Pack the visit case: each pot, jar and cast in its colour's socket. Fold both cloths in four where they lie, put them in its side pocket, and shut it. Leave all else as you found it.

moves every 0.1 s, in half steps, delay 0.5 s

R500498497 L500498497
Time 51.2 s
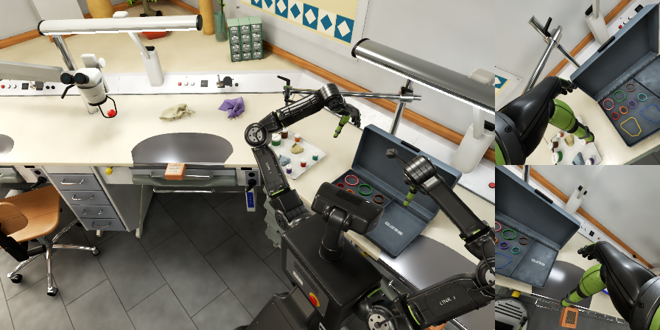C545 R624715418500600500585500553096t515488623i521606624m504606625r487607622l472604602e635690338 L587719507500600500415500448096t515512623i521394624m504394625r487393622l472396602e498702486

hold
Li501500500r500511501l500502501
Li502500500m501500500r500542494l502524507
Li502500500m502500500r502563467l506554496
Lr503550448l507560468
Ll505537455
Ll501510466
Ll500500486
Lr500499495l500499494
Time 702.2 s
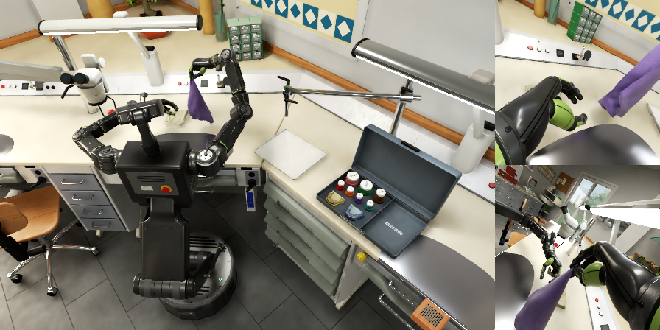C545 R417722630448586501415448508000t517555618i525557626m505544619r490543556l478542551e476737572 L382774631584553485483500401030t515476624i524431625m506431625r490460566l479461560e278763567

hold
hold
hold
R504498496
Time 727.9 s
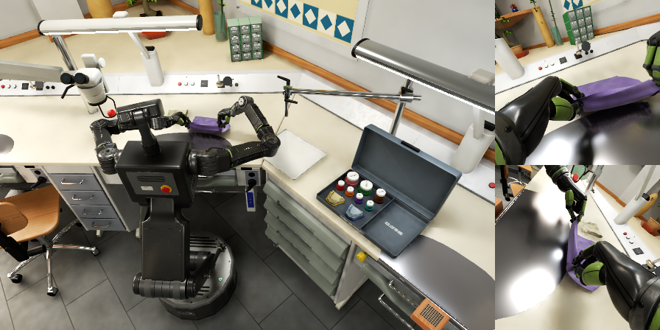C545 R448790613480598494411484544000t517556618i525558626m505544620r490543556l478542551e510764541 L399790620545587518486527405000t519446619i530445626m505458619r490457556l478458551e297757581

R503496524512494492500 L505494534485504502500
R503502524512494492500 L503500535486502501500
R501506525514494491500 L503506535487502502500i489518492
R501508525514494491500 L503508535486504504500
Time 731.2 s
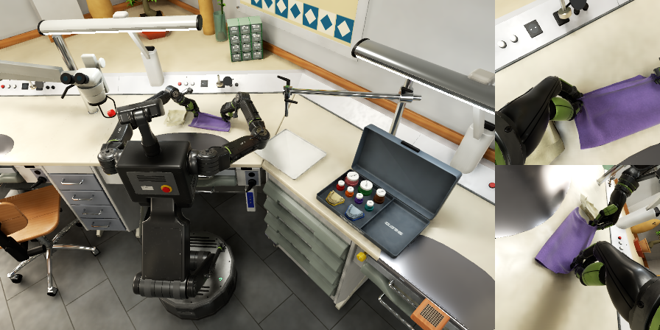C545 R454801643504597526403497526000t517556618i525559626m505545620r490541559l478541553e498765556 L406801656530591470475477406000t520446619i527441626m505457619r490458559l478460554e332754590

R499498499496500499500r500500502 L499498499506502503500t501499500
R499498499496500499500t501500500i500504500m500501500 L499498499504500501500t501502499i500496500m500498499l500500501
R501498499494500500500t500499500i500503500m500502500 L497500500504500501500t500502500i500497500
R503498500494500500500r500499501 L499498501504500501500t500502500
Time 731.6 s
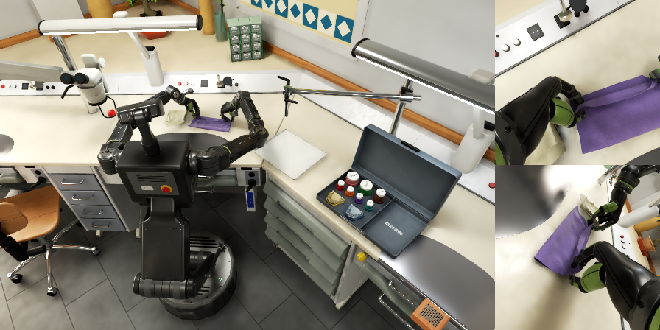C545 R454801643504597522403498526025t514525625i524562625m507567627r490541563l478539559e496765558 L406801657529592473475480405021t514472625i524439625m506434626r490460565l478460557e332754590

R509498502496500499500 L502498507507500501500l501501501
R516500503494500497500 L504498514510500501500
R520500505493500499500 L504498520511500502500
R520498505491500498500 L504498520513500501500
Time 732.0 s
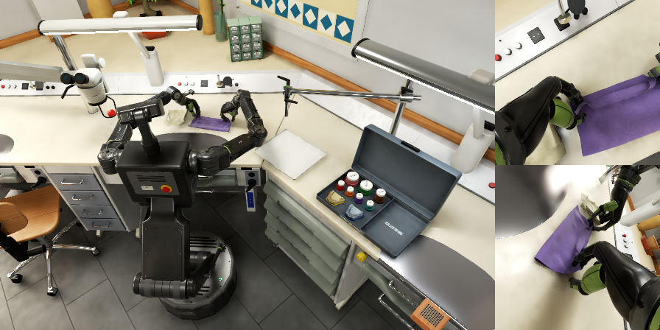C545 R455802643504598518403500526025t515527624i524566625m506567625r490541565l479539559e495764559 L406802657527593476475483405025t515473624i524434625m506433625r490460566l478460558e332754590

R519498506491500498500 L504500520511500499500
R519498506493500499500 L502500518511500499500
R520500505493500499500 L504498520513500501500
R519496503494502497500t500499500i500501500m500501500 L504494517511500502500
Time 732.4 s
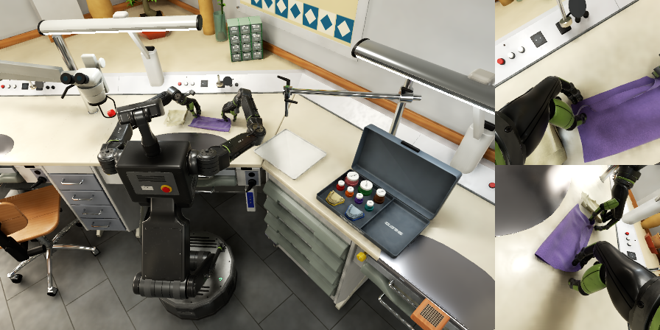C545 R458802644505599514403501526027t515526624i524568625m506568625r490540566l479539559e493763561 L407802660526595482475488404027t515474624i524433625m506432625r490460566l479461560e334754590

R511480502494500500500 L503480511511500499500
R506464500495500503500t500498500i500502500m500502500 L500464506511500497500
R501456499497500506500m500501500 L497456503511500497500
R498458496499500504500t500496500i500504500m500503500 L493454499511500497500t500501500i500499500m500499500e480476501
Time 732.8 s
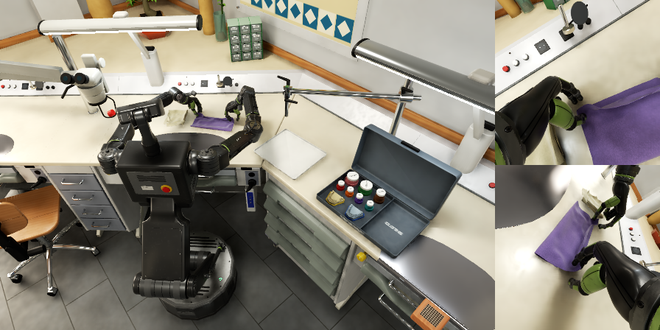C545 R463802645505600508403503525027t515526624i524568625m506568625r490540566l479539559e489761565 L408802665526596490475497403027t515474624i524433625m506432625r490460566l479461560e336755590

R483466492497500503500i500503500 L475458483508502497500
R460472485497500503500t500495500i500505500m500505500e503494500 L451464467504504498500t500502500i500498500m500498500
R447476485499500504500e507498495 L438468458504506498500
R448476483t500495500i500505500m500505500 L437468457504506498500t500502500i500498500m500498500
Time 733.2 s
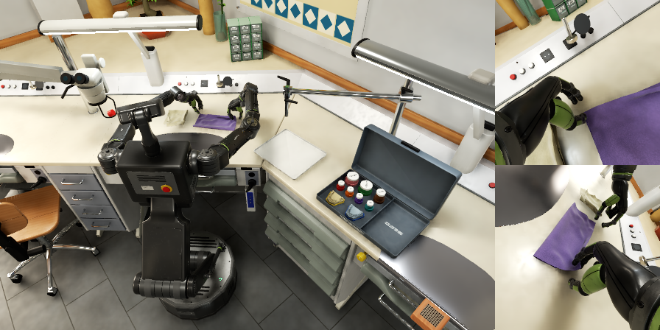C545 R465798646504600504403503526030t515525624i524569625m506570625r490540566l479539559e486757567 L409798668526596498475505403027t515474624i524433625m506432625r490460566l479461560e335753590

R448478483499500504500 L439468457503506500500
R448478483499500504500t500495500i500504500m500504500 L441468458503508500500t500502500i500498500m500498500
R450478484499500504500i500503500m500503500 L441470458501508499500
R454478486499502504500 L444472461501506499500
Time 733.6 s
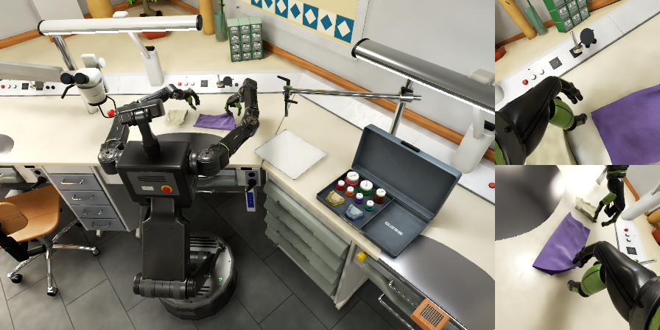C545 R460791644501600502403500525039t515520624i524574625m506574625r490540566l479539559e487756567 L403790664528596503473510404030t515476624i524431625m506431625r490460566l479461560e320748589

R470486489 L465480474
R490494493500500503500
hold
hold
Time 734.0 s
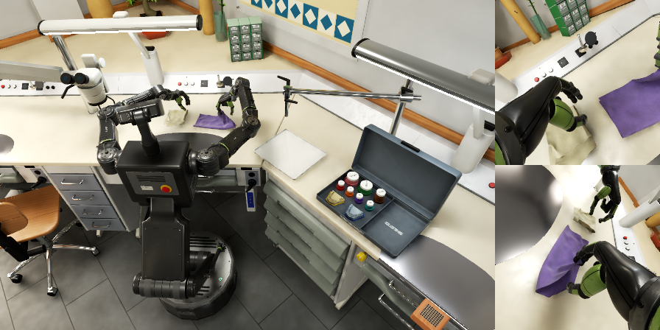C545 R449787641499600501403498525049t514515624i524579625m506579626r490540566l479539559e488756566 L390783656529596504468514406034t515478624i524429625m506429625r490460566l479461560e303746585

hold
hold
hold
R504500498 L504500498
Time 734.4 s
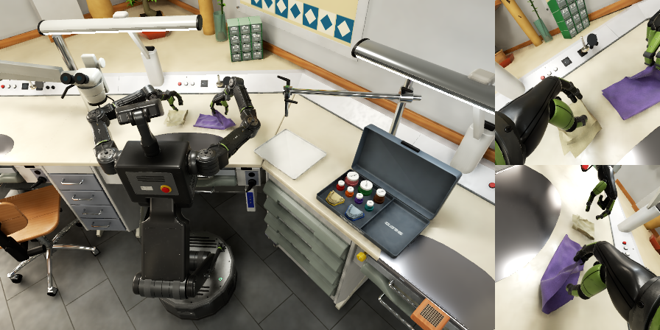C545 R444785639497600501403496526051t514514624i524580625m506580626r490540566l479539559e488757566 L384780651529596504467514407035t515478624i524428625m506428625r490460566l479461560e298745582

R510504501 L513504498501502501500t501498500i500501500
R517508502500500497500 L524508497500504503500t501494499i500503499m500502499r500499499l500500499
R521510503 L531508498499504504500t500497500i500503500m500503500r500499500l501500500
R524510503 L532510497499504504500t500493499i500503500m500503500r500500499l500500499
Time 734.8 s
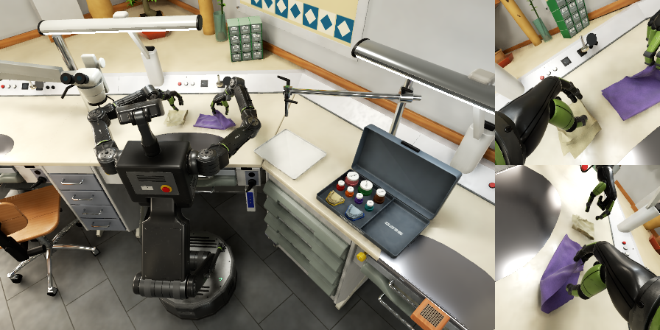C545 R444785640496600501403496526051t514514624i524580625m506580626r490540566l479539559e488757566 L384781651529596504467514407035t515478624i524428625m506428625r490460566l479461560e298745582

R526512504499500499500 L532510497499504504500t500499501m500503501r500500501l500500501
R526512504 L532510497499504504500t500494498i500503499m500503499r500500499l500500499
R523510504500500497500 L532510497499504504500t500501500i500502500m500503500r500500501l500500501
R524510503 L531512495500504503500t500496499i500502500m500502499r500500499l500500499e533496511
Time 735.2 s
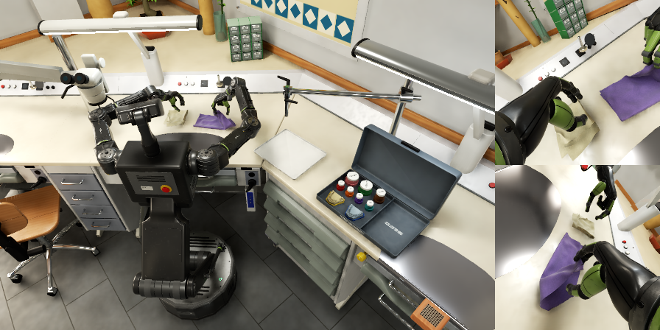C545 R447786640497600501403497526051t514514624i524580625m506580626r490540566l479539559e488757566 L387782651528596503465514407030t515475624i524430625m506429625r490460566l479461559e302746584

R524512503500500497500e495492503 L532510497500504503500t500501501i500502501m500502501r500500501l500500501e532498507
R521512503500500497500e493492505 L531508498499504504500t501494499i500503499m500503499r500500499l500500499
R520508505 L532510497499504504500t500500501i500502500m500502501r500500501l500500501
R520516502 L531514495499504504500t500495499i500503499m500502499r500500499l501500500
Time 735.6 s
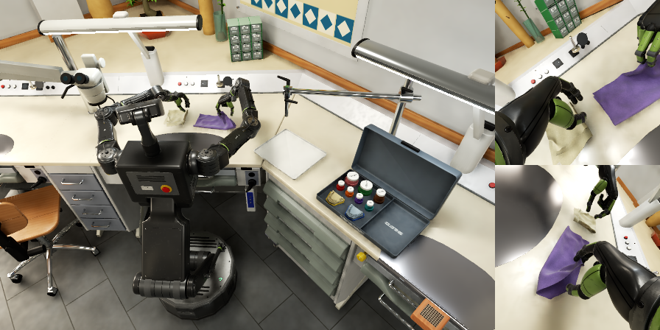C545 R453789642498600500403498526051t514514624i524580625m506580626r490540566l479539559e487757566 L395785651525597501461511408022t515470623i524433625m506433625r490460566l479461559e309746587

R517512502 L530510497500504503500t499501501i500501501m500502501r500500501l500500501
R517512502 L530510497500504503500t500496499i500502500m500503499r500500499l500500499
R517512502 L530512497500504503500t500502501m500501501r500500501l500500501
R519512503 L527512497499504501500t500497499i500502499m500501499r500500499l501500500
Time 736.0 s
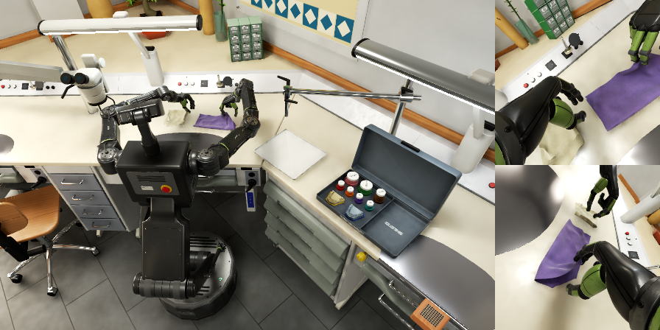C545 R458792643499600500403499526051t514514624i524580625m506580626r490540566l479539559e487756567 L402787651522598500458509410016t516467623i524436625m506436624r490460566l479461559e316746588

R519512503 L524512497499502501500t500502500i500499500m500499500r499500500
R517510502 L521512497500502503500t500497499i500501500m500501499r500500499l500500499
R516510501 L521514497t500502501i500500501m500500501r500500501l499500500
R513508501 L521512497499502501500t500497500i500501500m500501500r500500499l500500499
